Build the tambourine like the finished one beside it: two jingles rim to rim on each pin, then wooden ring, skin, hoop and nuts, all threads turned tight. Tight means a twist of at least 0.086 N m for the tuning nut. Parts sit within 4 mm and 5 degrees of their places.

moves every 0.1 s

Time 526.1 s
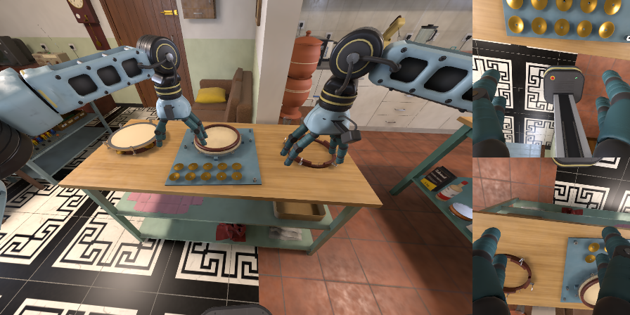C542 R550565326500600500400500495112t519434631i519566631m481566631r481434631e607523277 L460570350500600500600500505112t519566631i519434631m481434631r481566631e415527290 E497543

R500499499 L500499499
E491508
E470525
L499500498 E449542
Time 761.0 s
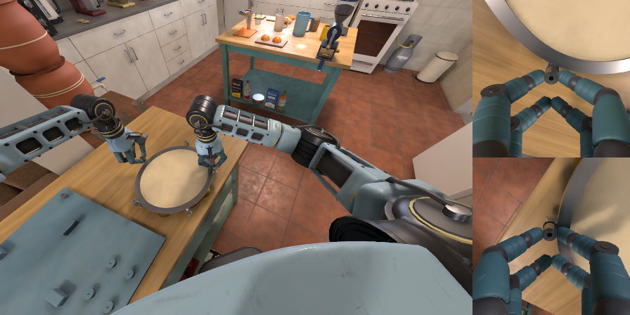C554 R480619333500600500403500477013t518484631i519513631m481507629r481493629e553579316 L409619339500600500496500400013t518515630i519486630m481493630r481507630e391549265 E482554

R497496497500475500500t500493500i500508500m500509501r500490501 L501495495500475500500t500507500i500494500m500489500r500510500
R495497496500458501500m500510502r500489502 L502497492500457500500i500494500m500488501r500511501
R493498494500443501500t500498500m500509502r500490502 L504498490500442500500t500503500m500490501r500509501e496496496
R493499492500435500500m500506501 L506499490500434500500t500501501i500498501m500494501r500506501e498495497
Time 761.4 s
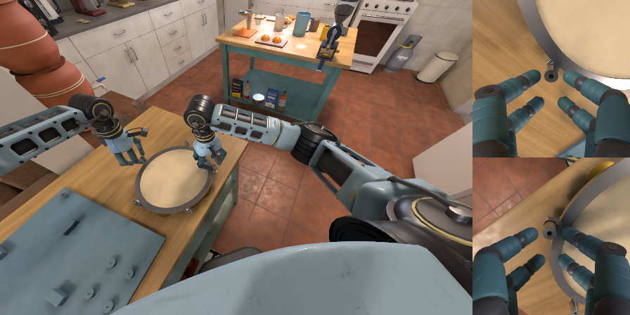C554 R479618333500600500419500442026t518478631i519520631m481517630r481483630e553577317 L409618337500600500535500406025t519521630i519480630m481482630r481517630e390549264 E482554

R494499491500431500500m500504501r500496501 L508499490500431500500
R496499489500430500500 L509499491500429500500
R498499489500430500500 L511499493500429500500
R500499488500430500500m500501500 L512499496500429500500
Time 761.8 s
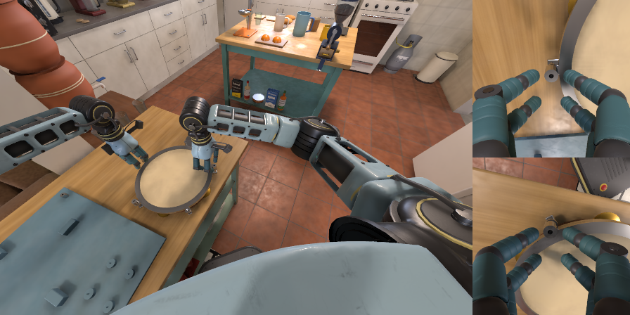C554 R477617330500600500483500401026t518479631i519521631m481520631r481480631e552573318 L412617334500600500591500458026t519521631i519479631m481480631r481520631e389547262 E482554

R503499489500430500500 L512499498500429500500
R505499489500429500500 L512499500500428500500
R507500490500429500500 L512499502500428500500r500501500e506496507
R509500490499429500500 L511499504500428500500
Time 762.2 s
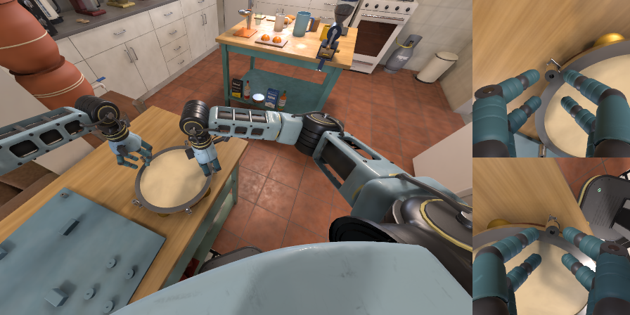C554 R477617327500600500550500413026t518479631i519521631m481521631r481480631e554570320 L415617334500600500596500527026t519521631i519479631m481480631r481520631e390547264 E482554

R510499493499430500500 L510499506501429500500
R511500494499430500500 L508500508500429500500
R511500497500430500500 L506499509500429500500
R511499498500430501500 L504499510500429500500
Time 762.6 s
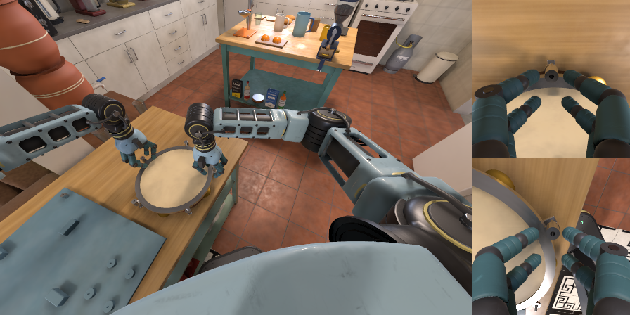C554 R481618324500600500599500484026t518479631i519521631m481521631r481480631e557567321 L418618337500600500539500592026t519521631i519479631m481480631r481521631e392547266 E482554

R512499501500430500500 L502499510500429501500
R512499503500430500500 L500499510500429501500
R511499505500429500500 L497499510500428500500
R509500506500429500500 L495499509500428500500e508499508
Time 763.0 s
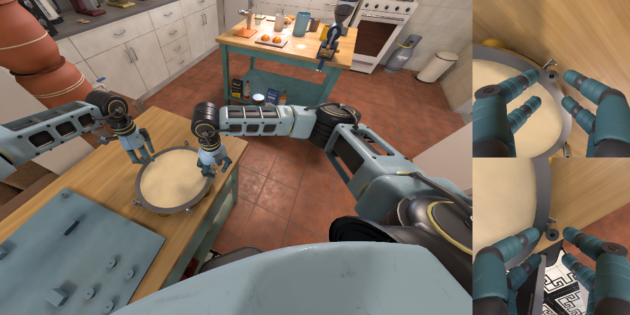C554 R484618325500600500581500558026t518479631i519521631m481521631r481480631e561564321 L418618340500600499461501592026t519521631i519479631m481480631r481521631e395547269 E482554

R507500508500429500500 L493500508500429500500e507499507
R505499509500430500500 L492499506500429501500e506496505
R504499510500430500500 L491499504500429501500
R501499511500430500500 L490499502500429501500
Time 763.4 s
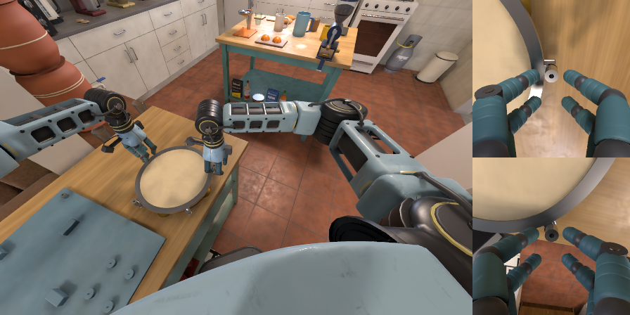C554 R486618327500600500525500597026t518479631i519521631m481521631r481480631e562562321 L416618343500600499411501546026t519521631i519479631m481480631r481521631e396546270 E482554

R499500510500430500500 L489499499501429500500
R497500509500429500500 L489500497501429500500
R495499508500429500500 L490500495500429500500
R493499508500429500500 L491499493500429500500
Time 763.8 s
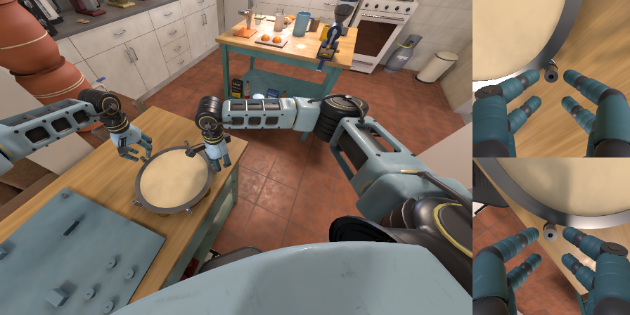C554 R485618331500600500441500581026t518479631i519521631m481521631r481480631e561560322 L412618343500600500409500459026t519521631i519479631m481480631r481521631e395545269 E482554

R493499506500441500500 L493499493500440500500
R496499503500462500500 L496499495500462500500
L499499497500481500500
hold
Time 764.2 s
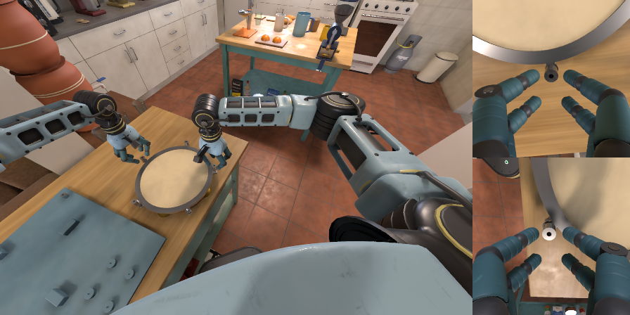C554 R483618333500600500409500541026t518479631i519521631m481521631r481479631e559558322 L410618341500600500442500419026t519521631i519479631m481480631r481521631e394545268 E482554

R501500499
L501499499500500500500
Rt500504500i500495500m500495500r500505500 L500500499t500495500i500506500m500504500r500496500
R502502499 L501502499
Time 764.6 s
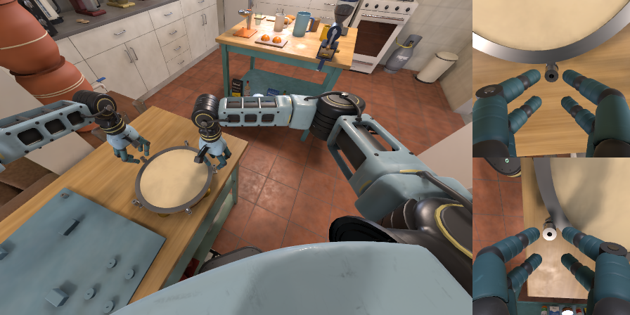C554 R483618333500600500408500540022t518481631i519519631m481519631r481481631e559558322 L410618341500600500443500418022t519519631i519481631m481481631r481520631e394545268 E482554

R502504500t500504500i500495500m500495500r500505500 L501504499t500495500i500506500m500504500r500496500
R502504500500501500500t500504500i500495500m500495500r500505500 L501503499500501500500t500495500i500505500m500504501r500496501
R502502500500502500500t500504500i500496500m500495500r500504500 L501501499500502500500t500495500m500504501r500496501
R502500499500507500500t500504500 L501500500500507500500t500499500i500501500m500504500r500495500
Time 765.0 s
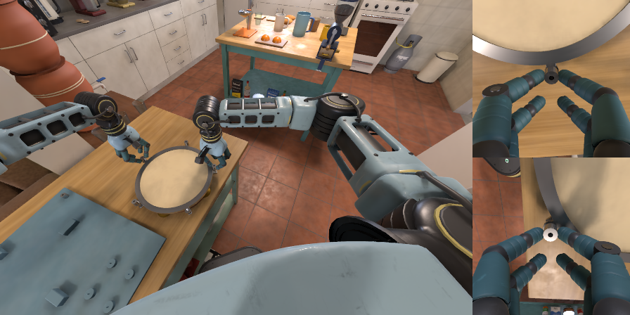C554 R484619333500600500409500541013t518485631i519514631m481513631r481487631e559559322 L410619341500600500442500419013t519514632i519485632m481486632r481515632e394545268 E482554

R503500498500515500500t500504498i500492497m500493497r500508497 L502500501500515500500t500493497i500512495m500510496r500490496
R505500496500532500500t500510496i500483492m500485493r500516493 L505500503500532500500t500487494i500522490m500518491r500482491
R507500494500549500500t500513494i500478489m500481490r500520490 L508500504500550500500
R508499492500562500500t500511495i500481491m500487493r500513493 L510499504501563500500i500519491m500510495r500491495
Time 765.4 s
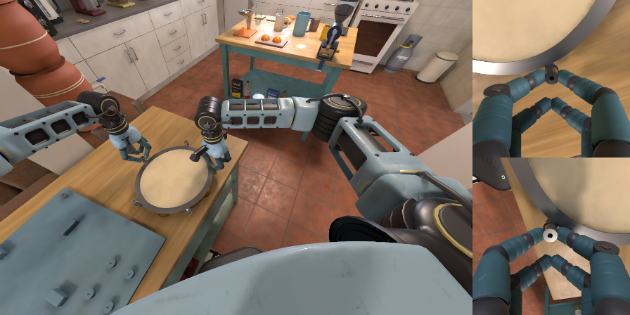C554 R485619332500600500430500572009t518486630i519512630m481506628r481495628e561560322 L411619342501600500416500446009t519513631i519488631m481494628r481506628e395546269 E482554

R507499490501568500500t500512495m500488494r500512494 L511499503501569500500t500489496i500517493m500507497r500493497
R505499489501570500500m500489495 L512499501501571500500t500490496i500516493m500506497r500494497
R503499488500570500500i500482492e502505499 L512499499500571500500i500515494m500505498r500495498e505500504
R500499488500571500500t500511496r500511495e500511498 L512499496500571500500t500491497
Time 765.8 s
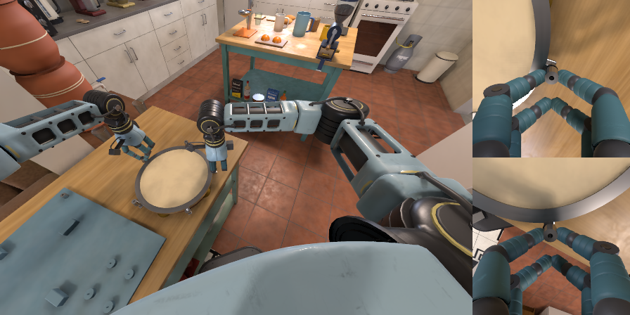C554 R487619329500600500500500600009t518487630i519512631m481506628r481495628e563561322 L415619343501600500402501522010t519513631i519487631m481494628r481506628e396547270 E482554

R498499488500571500500 L511499494500571500500i500514494m500504498r500496498
R496499489500571500500 L510500492500572500500
R494499490500571500500i500483492m500490495r500510495 L508500491500572500500t500491497i500513495r500497499
R492500491500570500500t501510496 L507500489500572500500t500492497i500512495m500503499
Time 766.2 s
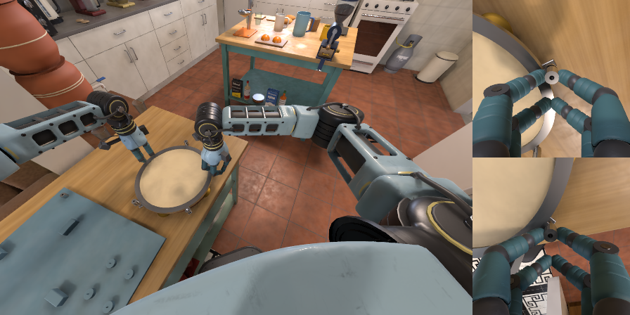C554 R485619326500600500571500570009t518487630i519512631m481506628r481495629e562565321 L418619341500600499448500585010t519513631i519487631m481494628r481507628e395547270 E482554

R491500493500570500500i500484493m500491496r500509495 L505500488500571500500r500498499
R490500495500571500500t501509497i500485493m500492496r500508496 L502500488500571500500m500502499
R489499497501571500500 L500500488500571500500i500511495r500498499e494499493
R489500499501571500500i500485494 L498500488500572500500t499493497m500502499e493499492
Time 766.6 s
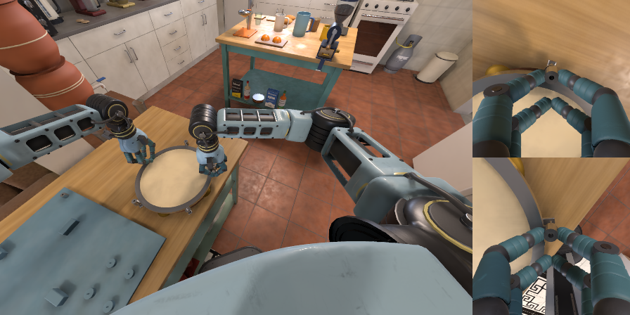C554 R482619324500600500600500498009t519487630i519512631m481506628r481495629e559568321 L418619337500600500525500597010t519513631i519487631m481494628r481507628e393547267 E482554

R489500501501571500500t500508497 L496499489500572500500e493500492
R490500504500570500500i500486494m500493497r500507497 L494499490500572500500i500512496m500503499e493500491
R492500506500570500500 L493499491500571500500t500492497i500514494m500504498r500496498
R493500507500570500500t500507497m500494497r500506497 L491500493500571500500i500515494m500505498r500495498
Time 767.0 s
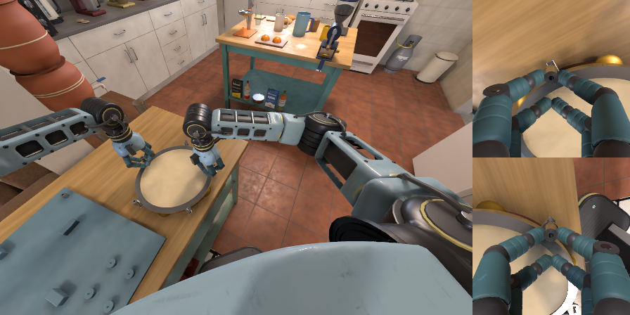C554 R479619326500600500569500428010t519487630i519513631m481506629r481494629e555570320 L416619334499600500587500549010t519513631i519487631m481494628r481507628e391547264 E482554

R495500509501571500500i500487494 L490500495500572500500
R497500509501571500500 L490500498499572500500
R499500510501571500500 L490499500499572500500
R502499511500571500500t500509497i500486494m500493497r500508496e497512495 L491500502500572500500
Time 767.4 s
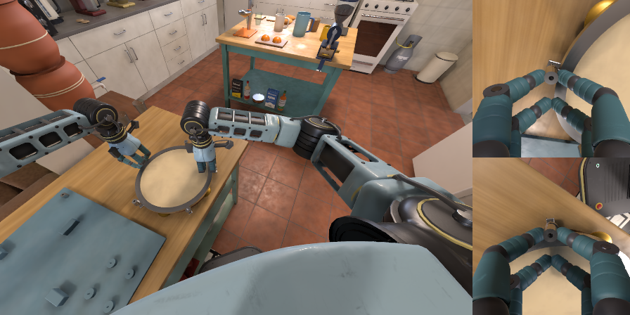C554 R477619329500600500497500400010t519486630i519512631m481506628r481494629e553573319 L413619334500600500596500472010t519513631i519487631m481494628r481507628e389548263 E482554

R504500510500570500500i500485494m500492496 L491500504500572500500
R506499509500570501500m500491496r500509496 L493500506500572500500
R508500508501570500500 L494499508500572500500e505500507
R510500507501571500500m500492496r500508496 L496499509500572500500
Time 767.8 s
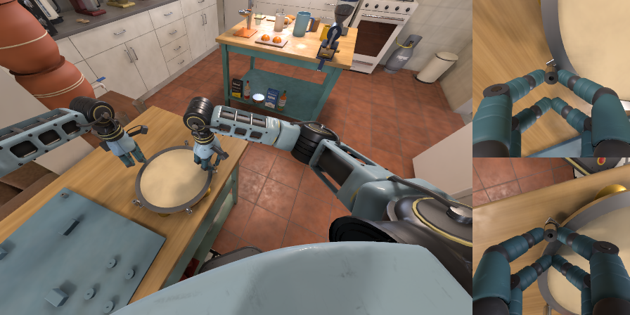C554 R479619332500600500427500431009t518486630i519512631m481506628r481494629e553577317 L410619336500600500546500411010t519513631i519487631m481494628r481507628e390549263 E482554

R510500505500567500500 L498499509500568500500
R508500503500549500500t500508497i500486494m500493497r500507497 L500500507500549500500
Rm500494497 L501500503500528500500
R503500500500511500500t500507497i500487494r500506497
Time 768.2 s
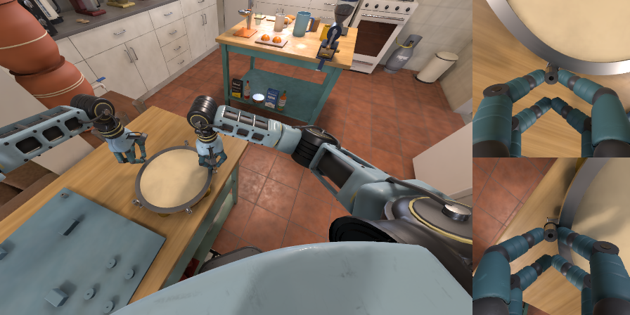C554 R481619334500600500403500476009t518486630i519512631m481506629r481494629e554580315 L409619339501600500496500400010t519513631i519487631m481494628r481507628e391549265 E482554

hold
Ri500487495 L501499499
hold
Rt500508497i500485494m500492497r500508496
R501499499t500504498i500492497m500496498r500504498 Lt500496499i500507498m500502499r500498499
R501498499500498500500t500499500i500500499m500501500r500499500 L501499499501498501500t500499500i500499500m500501500r500501500
R500497499500494500500t500498500i500502500m500502500r500498500 L501497498500494501500t500502500i500498500m500498500r500502500
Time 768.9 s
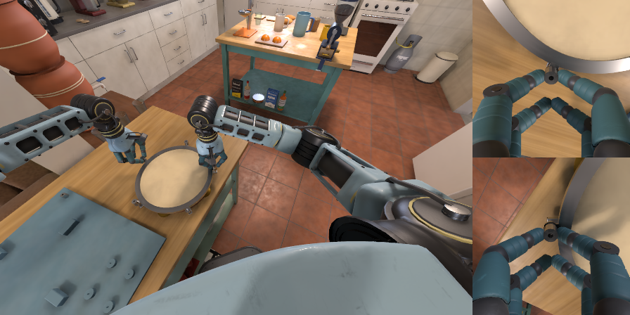C554 R481619334500600500403500478011t518486630i519513631m481507629r481494629e554580315 L409619339500600500495500400011t519513631i519486632m481494628r481507628e391549265 E482554

R499496498500488500500t500496500i500504500m500504500r500496500 L501496497500488500500t500504500i500496500m500496500r500504500
R497496497500475500500t500493500i500507500m500509501r500490501 L501496495500475500500t500507500i500493500m500490501r500508501
R495497495500458500500m500510502r500489502 L502497492500457500500t500506500m500489502r500510502
R493498494500443500500t500497501m500509502r500490502 L504498490500442500500m500490502r500509502
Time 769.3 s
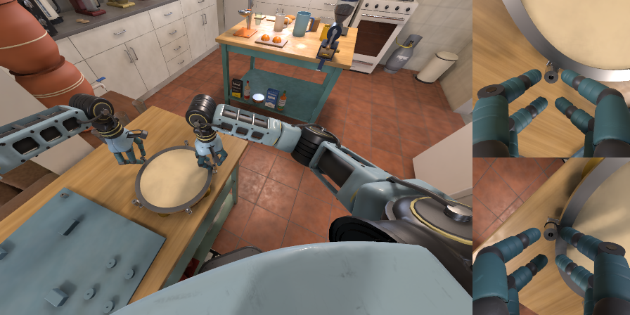C554 R480618333500600500408500461021t518480630i519518631m481513629r481488630e553578316 L409618338500600500512500401021t519519631i519481632m481488629r481513629e390548264 E482554

R493499492500435500500m500506501 L506498489500434500500i500499500
R494499490500431500500m500504501 L508499490500430500500m500496501r500504501e499496496
R496499489500430501500r500498500 L509499492500429500500
R499499489500430501500 L510499494500429500500
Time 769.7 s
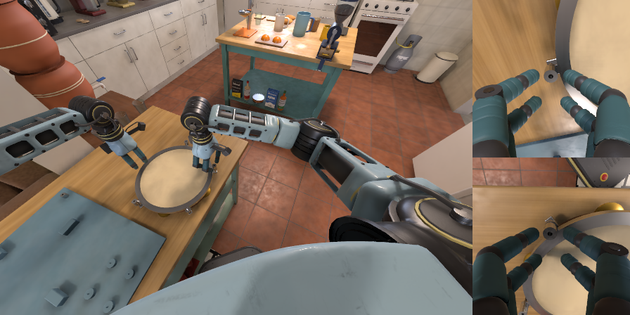C554 R478618331500600500465500406026t518479631i519521631m481520631r481480631e552574318 L411618335500600500581500442026t519521631i519479632m481480631r481520631e389547263 E482554

R501500488500430501500 L512499496500429500500
R503500489500430500500 L512499498500428500500
R505500489500430500500 L513499500500428500500
R507499490500430500500 L512499502500428500500e506496507
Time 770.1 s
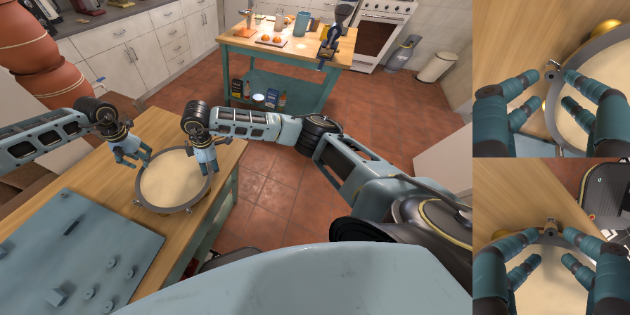C554 R478618327500600500542500409026t518479631i519521631m481520631r481479631e554571319 L415618334500600500598500517026t519521631i519479632m481480631r481521631e389547263 E482554

R509499491500430500500 L511499504500429500500e507498509
R510499493500430500500 L510499506500429500500e508499510
R511500495500430500500 L508500508500429500500e509501511
R511500496500430500500 L506500509500428500500e510499512
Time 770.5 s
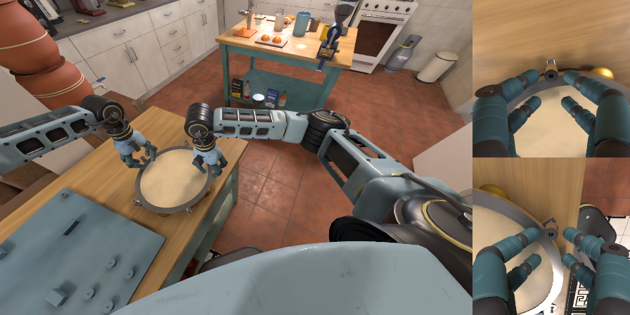C554 R480618325500600500594500465026t518479631i519521631m481520631r481479631e557568320 L418618336500600500556500583026t519521631i519479632m481480631r481521631e391546265 E482554

R512500499500430500500 L504499510500428500500
R512499501500430500500 L502499510500428500500
R512499503500430500500 L500499510500429500500
R510499505500430500500 L497500510500429501500
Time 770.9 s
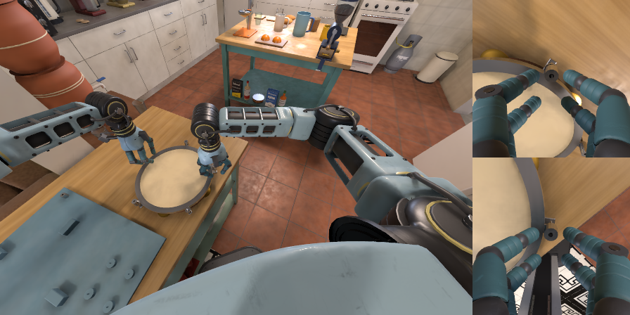C554 R484618325500600500591500542026t518479631i519521631m481520631r481479631e560565321 L418618339500600500479500598026t519521631i519479632m481480631r481521631e394546268 E482554

R509499506500430500500 L495499509500429501500
R507500508500430500500 L493499507500429500500
R505499509500430500500 L491499505500429500500
R503500510500430500500 L490499504500428500500
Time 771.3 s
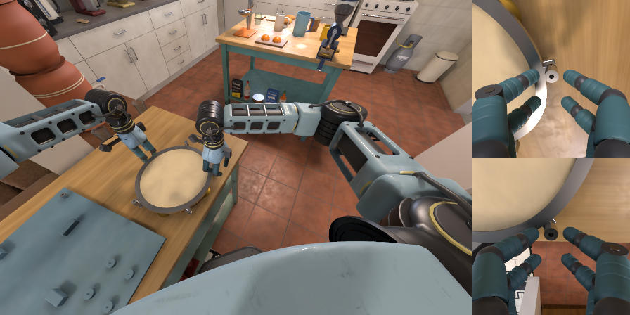C554 R486618327500600500535500594026t518479631i519521631m481520631r481479631e563563321 L416618342500600500416500554026t519521631i519479632m481480631r481521631e396546270 E482554

R501499510500430500500 L490500502500428500500
R499499510500430500500 L490500500500429500500e501496500
R497499510500430500500 L490499497500429500500
R495500508500430500500 L490499495500429500500
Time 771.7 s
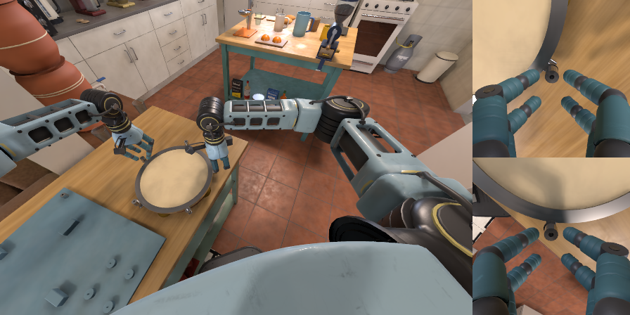C554 R486618331500600500458500591026t518479631i519521631m481520631r481479631e562560322 L413618343500600500403500477026t519521631i519479632m481480631r481521631e396546270 E482554

R493499508500430500500 L491499493500429500500
R493499505500441500500 L493499493500440500500
R496499503500462500500 L496499495500462500500
hold
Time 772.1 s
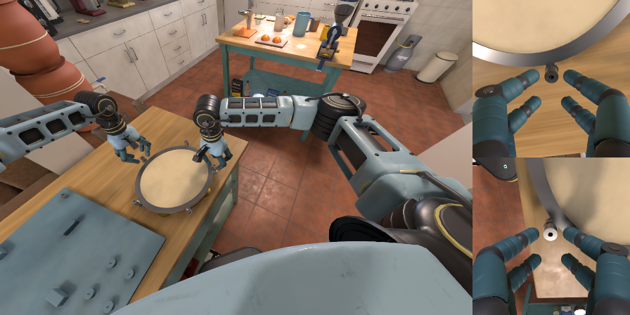C554 R484618333500600500413500549026t518479631i519521631m481520631r481479631e560559322 L410618341501600500436500423026t519521631i519479632m481480631r481521631e394545268 E482554

L500499498
R501500499 L501499499500498501500
hold
hold
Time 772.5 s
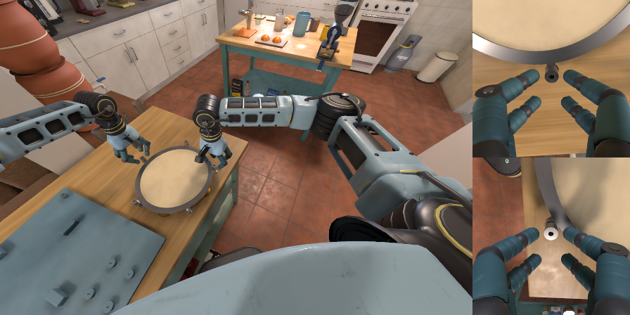C554 R484618333500600500409500540026t518479631i519521631m481520631r481479631e560559322 L410618341500600500444500417026t519521631i519479632m481480631r481521631e394544268 E482554

L500499499500500500500
Rt500505500i500495500m500495500r500505500 Lt500495500i500506499m500504500r500496500
R501501499 L501501499
R500502500t500505500i500495500m500495500 L501503499t500495500i500506499m500504500r500496500
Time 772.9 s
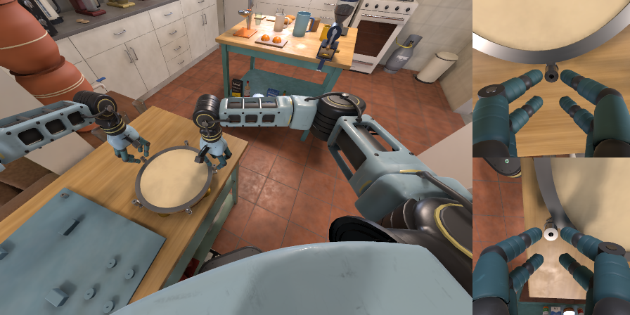C554 R484618333500600500409500541018t518483631i519517631m481517631r481483631e560559322 L410618341500600500444500417018t519517631i519483631m481482631r481518631e394545268 E482554

R501502500t500505500i500495500m500495500r500505500 L501503499500501500500t500495500i500505500m500504500r500496500
R501501499501502500500t500501500i500499500m500499500r500501500 L501502499500502500500t500496500i500504500m500504500r500496500
R502500499501507500500t500506498i500491497m500490497r500509497 L501500500500507500500t500501500i500499500m500504500r500496500
R502500498500514500500t500511495i500483493m500483492r500516493 L502500501500514500500t500493497i500512495m500510496r500490496
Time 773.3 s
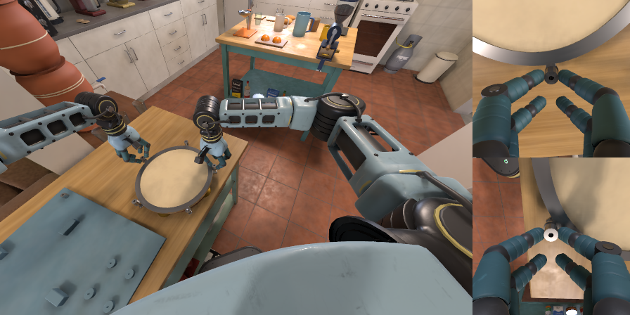C554 R484619333500600500410500544011t518486631i519514631m481511630r481489630e560559322 L410619341500600500440500420014t519515631i519485631m481487631r481513631e394545268 E482554

R504500496500532500500t500513494i500480491m500481490r500519491 L505500503500532500500t500485493i500523489m500520490r500480490
R507500494500549500500i500482491m500487493r500513493 L507499504500550500500t500482492i500527486m500523487r500477487
R507500492500562500500t501513495i500482492m500489495r500511495 L510499504500563500500t500484492i500524487m500516491r500484491
R507499490500568500500i500483492 L511499503501569500500t500484493i500523488
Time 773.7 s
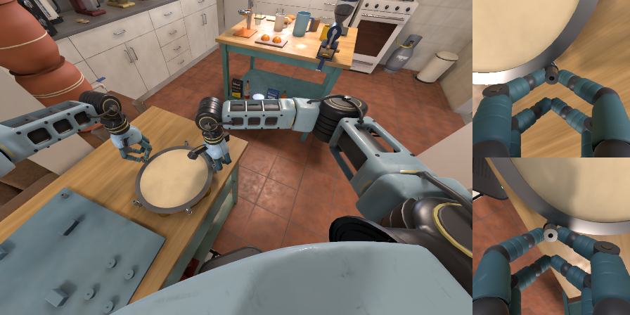C554 R486619332500600500445500584009t518487630i519512630m481505628r481494628e561560322 L412619343500600500407500462009t519513630i519488630m481495627r481505627e395546269 E482554

R505499489500570500500 L512499501501571500500m500514493r500486493
R503499488500570500500 L512499499500572500500t500485494i500522489m500513493r500487493
R500500488500571500500 L512499496500572500500
R498500488500571500500t500511496i500484493m500491496r500509496e497511498 L511499494500572500500
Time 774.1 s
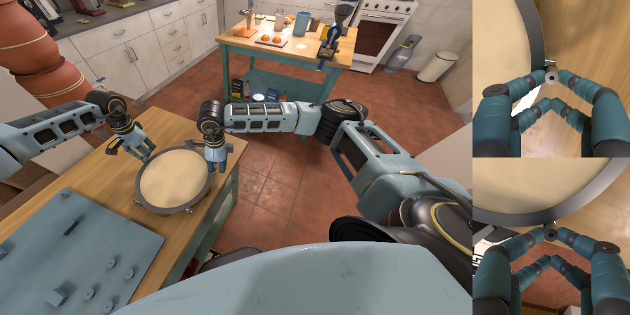C554 R486619328500600500520500598009t519487630i519512630m481505628r481494628e563562321 L416619343500600500408500540009t519513630i519488630m481495627r481506627e396547270 E482554

R496500489500571500500i500485493e495512498 L510499492500572500500t499486494i500521490m500512494r500488494e499499499
R494500490500571500500t500510496i500485494m500492496r500508496e493512498 L509499491500572500500i500520490r500489494e497498498
R492500491500570500500i500486494 L507499490500571500500t500487495i500520491m500511495r500489495
R491500493501570500500t500509497m500493497r500507497 L505499489500571500500i500519491
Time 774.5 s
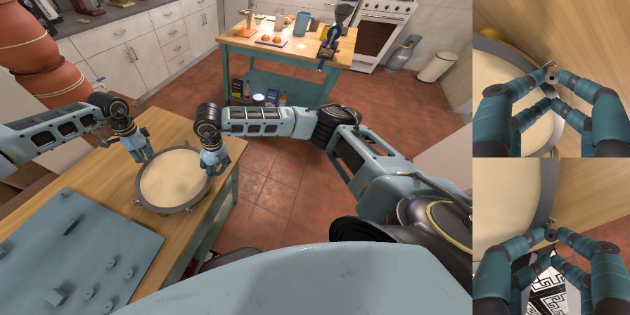C554 R484619325500600500584500554009t518487630i519513631m481505628r481494628e561565321 L418619340500600500465500594009t519513630i519488630m481494628r481506627e395546269 E482554

R490500495500571500500i500487494 L503499488500571500500r500490495
R489500497500571500500m500494497r500506497 L500500488500572500500m500510495
R489500500500571500500i500487495 L498500488500572500500t499489495i500518491m500509495r500491495
R490500502500571500500t500507497i500487495m500495497r500505498 L496499489500572500500t499489496i500517492m500508496r500492496
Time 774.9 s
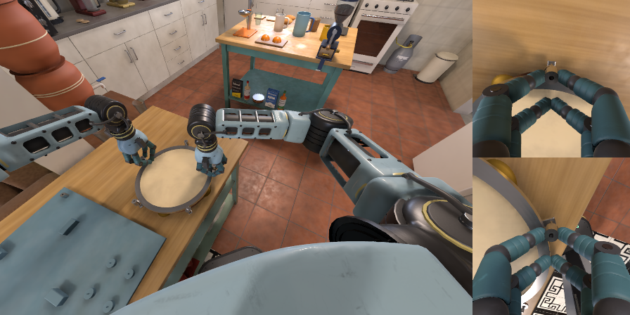C554 R481619325500600500599500488009t518488631i519513631m481505628r481493628e558568320 L418619337500600500534500594009t519513630i519487630m481494628r481506628e392547267 E482554

R491500504500570500500i500488495m500495498 L494499490500572500500t499490496
R492500506500570500500m500496498r500504498 L493499492500572500500t500490496r500493496e495499493
R493500507500570500500e490510496 L491500493500572500500i500516493m500507497e496499495
R495500509500571500500m500495498r500505498e491512495 L491500495500572500500
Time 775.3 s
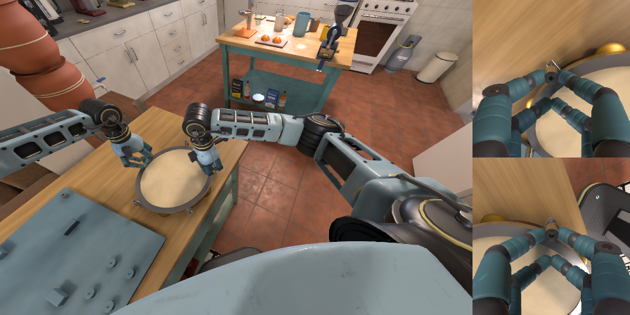C554 R478619327500600500554500416010t518487630i519513631m481506628r481493628e554571319 L415619334500600500595500531010t519513630i519487631m481494628r481506628e390547264 E482554

R497500510501571500500 L490500498500572500500
R499500510501571500500 L490499500500572500500
R502500510500570500500i500487494m500494497r500506497 L490499502500572501500
R503500510500570500500 L491500504500572501500
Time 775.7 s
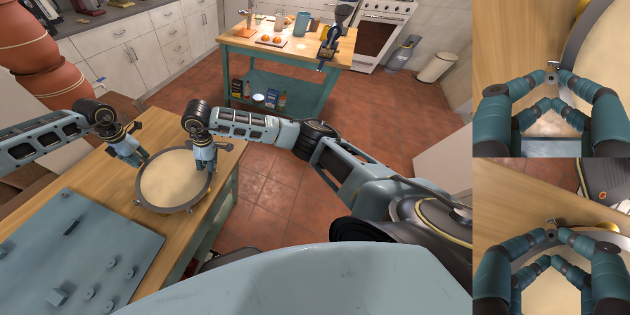C554 R478619330500600500477500403010t518487630i519513630m481506628r481493628e553575318 L412619334500600500588500453010t519513630i519487631m481494628r481506627e389548263 E482554

R506500509500570500500 L493500506500572501500
R507500509500571500500t500509497i500487495m500493497r500507497 L494500508500572500500
R509500507500571500500i500486495 L496500509500572500500
R510500505500567500500i500486494m500493496 L498499509500568500500
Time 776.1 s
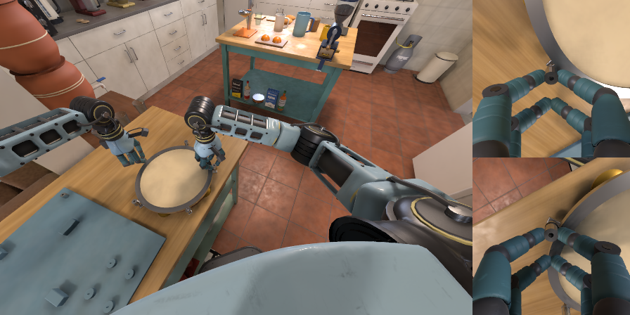C554 R480619333500600500415500448009t518487631i519513630m481505628r481493628e553578316 L409619337500600500528500404010t519513630i519487631m481494628r481506627e390549264 E482554

R508500503500549500500 L500500507500550500500
R505500501 Li500517492m500508496
Rt500508497i500487495m500494498r500506498
hold
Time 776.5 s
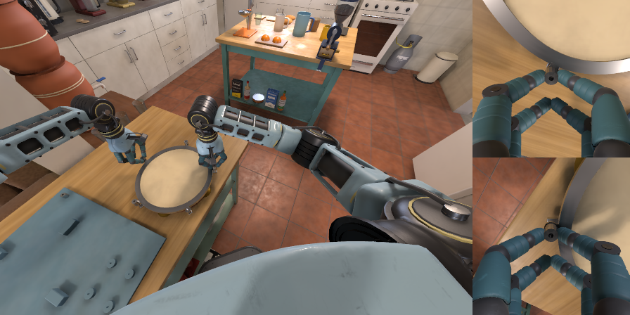C554 R481619334500600500402500478009t518487631i519513630m481506628r481493628e554580315 L409619339501600500494500400010t519513630i519487631m481494628r481506628e391550265 E482554

hold
hold
R501499499501499500500t500504499i500494498m500497499r500503499 L501498499t500495498i500509496m500504498r500496498
R500498499501497500500t501500500i500499500m500500499r500500499 L501498498500497500500t500501500i500500501m500499500r500499500
R499497499500491500500t500498500i500502500m500502500r500498500 L501496497500491500500t500502500i500498500m500498500r500502500e500495501
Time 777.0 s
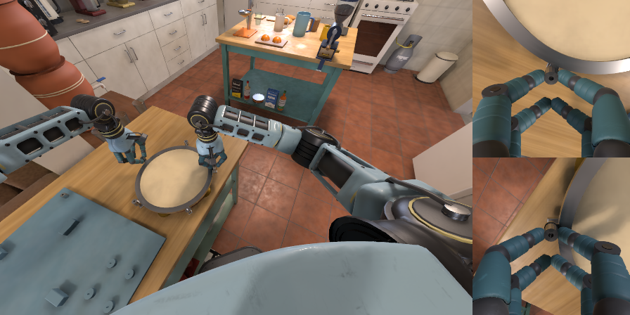C554 R481619334500600500403500476012t518486631i519514631m481506629r481492629e554580315 L409619339501600500496500400012t519514630i519486631m481493628r481507628e391550265 E482554

R498495498500483500500t500496500i500504500m500504500r500496500 L501495496500483500500t500504500i500496500m500496500r500504500
R496496497500466500500t500493500i500507500m500510501r500491501 L502495494500466501500t500506500i500494499m500491501r500508501
R494497494500450500500t500493500m500511502r500490502e497485507 L503497491500449501500t500506500i500494499m500490502r500510502
R493499493500438500500t500496500i500504500m500510502r500491502e498480509 L505498490500437500500i500496500m500491502r500509502
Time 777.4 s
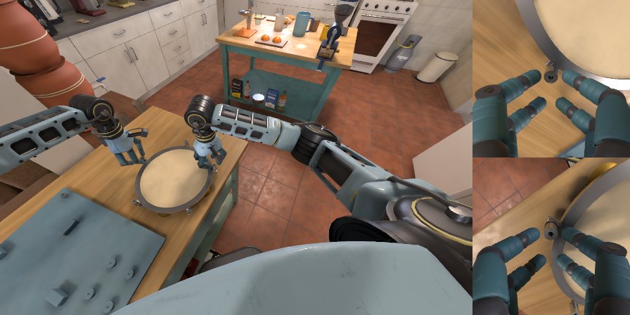C554 R479618333500600500420500441025t518479631i519520631m481516630r481484630e553578317 L409618337500600500535500406024t519520630i519480630m481485629r481515629e390548264 E482554

R494499491500433500500t500499500r500494501e498482508 L507499490500431500500m500493502r500507502
R496499490500431500500m500504501 L509499491500430500500t500500501
R497499489500430500500 L510499492500429500500r500503501
R500499489500430500500r500499500 L511499495500429500500
